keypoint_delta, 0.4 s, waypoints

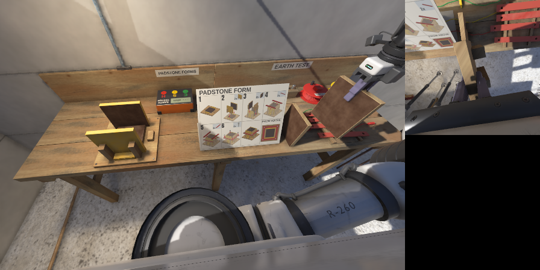R 494 306 390, 0 100 2, 97 0 23, 18. Base. Camera 648, 0 80 60, 100 0 0

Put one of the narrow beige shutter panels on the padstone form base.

R351486508521499493477500502 B500500500
